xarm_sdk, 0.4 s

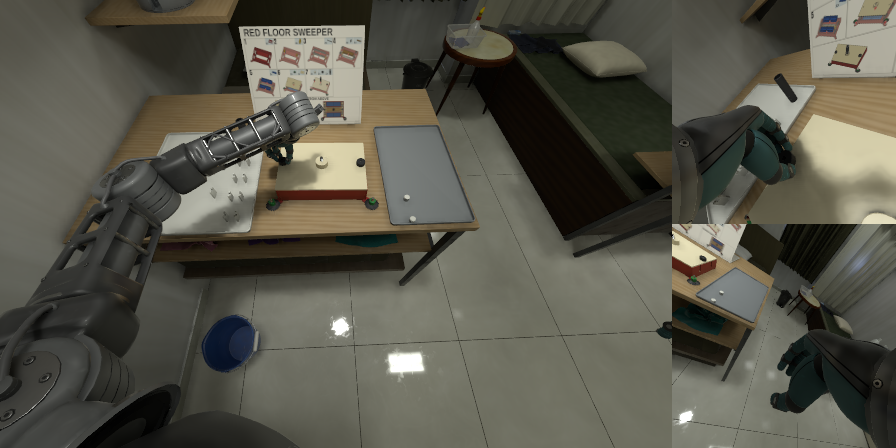R 451 -408 1076, 0 0 -100, 95 30 0, 36, tips 15 21 124, 24 72 126, 6 72 125, -10 41 66. L 587 430 926, 0 0 -100, 1 -100 0, 20, tips 15 -29 124, 23 -63 126, 7 -65 126, -10 -43 56. Base. Head 29 61. Camera 217 32 1444, 42 23 -88, 49 -87 0
right.set_servo_cartesian([451.0, -408.4, 1076.3, 179.9, -0.2, 107.5])
right.set_gripper_position(318)
right.move_thumb(15.1, 21.4, 124.1)
right.move_index(24.0, 72.4, 125.7)
right.move_middle(5.9, 72.3, 125.3)
right.move_ring(-9.9, 40.6, 65.6)
left.set_servo_cartesian([587.0, 429.9, 925.5, -179.8, -0.1, 0.7])
left.set_gripper_position(177)
left.move_thumb(15.0, -28.8, 124.4)
left.move_index(23.4, -62.5, 125.7)
left.move_middle(6.7, -65.0, 125.7)
left.move_ring(-9.9, -42.7, 55.7)
base.move(0.0, 0.0, 0.0)
head.move(29.2, 61.4)

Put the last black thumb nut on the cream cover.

right.set_servo_cartesian([450.9, -408.2, 1076.2, 179.9, -0.2, 107.5])
right.set_gripper_position(321)
right.move_thumb(14.7, 20.7, 124.3)
right.move_index(24.0, 72.3, 125.7)
right.move_middle(6.0, 72.8, 125.4)
right.move_ring(-9.9, 40.5, 65.1)
left.set_servo_cartesian([586.9, 429.7, 919.5, -179.7, -0.1, 0.7])
left.set_gripper_position(42)
left.move_thumb(15.2, -41.1, 121.3)
left.move_index(22.8, -58.3, 124.4)
left.move_middle(5.7, -56.0, 121.7)
left.move_ring(-9.8, -42.5, 55.8)
